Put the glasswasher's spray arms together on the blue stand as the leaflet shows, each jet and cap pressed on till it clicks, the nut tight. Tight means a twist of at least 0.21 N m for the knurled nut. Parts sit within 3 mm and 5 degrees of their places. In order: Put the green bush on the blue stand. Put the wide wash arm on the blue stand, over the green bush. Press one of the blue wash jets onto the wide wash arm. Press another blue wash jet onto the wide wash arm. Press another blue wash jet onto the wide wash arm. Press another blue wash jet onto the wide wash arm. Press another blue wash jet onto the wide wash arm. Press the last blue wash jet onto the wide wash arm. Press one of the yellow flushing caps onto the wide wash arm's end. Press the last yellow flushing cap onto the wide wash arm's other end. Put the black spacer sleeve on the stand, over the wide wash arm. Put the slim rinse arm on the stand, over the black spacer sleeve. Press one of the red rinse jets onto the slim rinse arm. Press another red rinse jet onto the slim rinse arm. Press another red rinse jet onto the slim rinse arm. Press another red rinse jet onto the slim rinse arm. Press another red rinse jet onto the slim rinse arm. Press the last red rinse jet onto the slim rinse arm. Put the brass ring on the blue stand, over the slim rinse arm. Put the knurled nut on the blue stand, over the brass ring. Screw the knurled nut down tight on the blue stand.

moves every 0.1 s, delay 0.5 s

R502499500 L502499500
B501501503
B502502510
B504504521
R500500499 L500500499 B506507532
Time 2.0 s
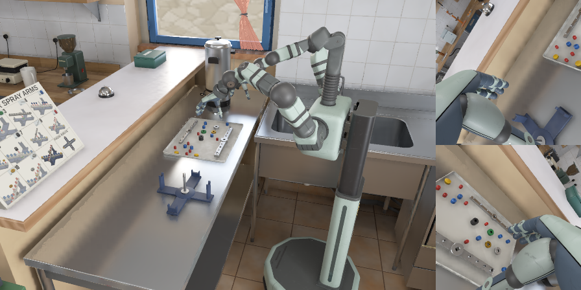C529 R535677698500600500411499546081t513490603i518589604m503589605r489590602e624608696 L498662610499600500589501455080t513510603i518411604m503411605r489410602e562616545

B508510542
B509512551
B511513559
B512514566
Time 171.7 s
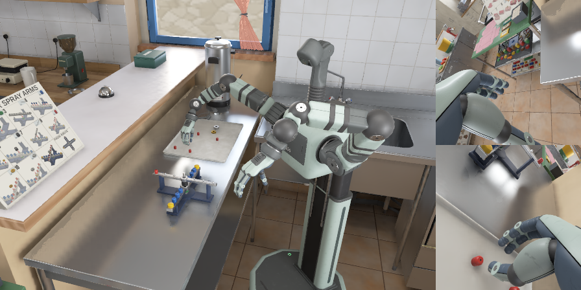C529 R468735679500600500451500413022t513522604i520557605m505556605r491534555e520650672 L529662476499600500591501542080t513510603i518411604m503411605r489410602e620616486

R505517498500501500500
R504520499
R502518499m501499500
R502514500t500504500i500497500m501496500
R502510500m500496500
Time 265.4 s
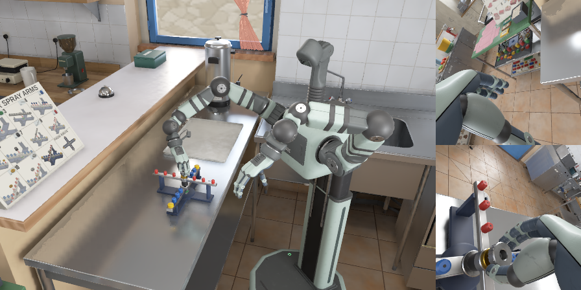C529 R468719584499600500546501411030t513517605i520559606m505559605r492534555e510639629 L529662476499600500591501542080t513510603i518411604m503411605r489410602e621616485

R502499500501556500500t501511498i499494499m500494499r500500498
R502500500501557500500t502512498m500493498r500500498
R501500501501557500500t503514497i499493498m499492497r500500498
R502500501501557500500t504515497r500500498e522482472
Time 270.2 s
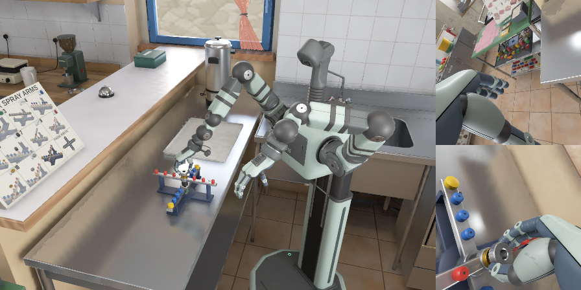C529 R468719584500600500400500501026t513521604i520559605m506559605r492534548e534618603 L530662475499600500591501542080t513510603i518411604m503411605r489410602e620616486

R502500502500478499500t499500500r500499500
R501500502500456499500t499499500i500501500m500501500
R501500501499445500500i500501500m500502500
R501500500498443500500t500497500i500503500m500504500
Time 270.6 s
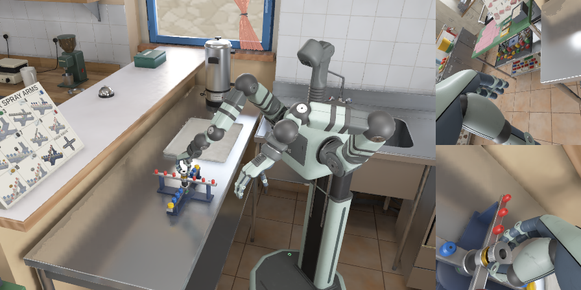C529 R468719584500600500425500566026t514520604i521559605m506558605r492535547e534625592 L530662475499600500591501542080t513510603i518411604m503411605r489410602e620616486

R501500499498444499500i500503500m500504500
R500500499499444500500t500497500m500503500
R500499500499444500500i500501500
R501499501499444500500r500500502
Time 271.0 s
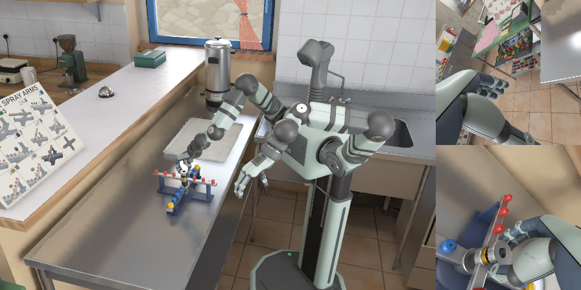C529 R468720584501600501408501539030t514519604i521561605m505560605r492534547e535620598 L530662476499600500591501542080t513510603i518411604m503411605r489410602e621616486

R500499502499444500500i499499500r500499504
R500499501499443500500t499499500m500499500r500500506
R500499501499443500500r500499505
R500499501499443500500t499501500i500498500m500498500r500500505
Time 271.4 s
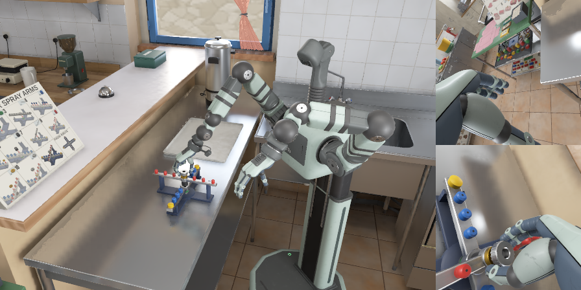C529 R468720583501600501405501469036t514516604i521564605m505564605r492534547e531617613 L530662476499600500591501542080t513510603i518411604m503411605r489410602e620617486

R501499501499443500500t500505500i500495500m500495500
R501499501499448500500t500505500i500495500m500495500
R501500502500467500500t500501500i500495500m500495500
Rt500498500i500495500m500495500
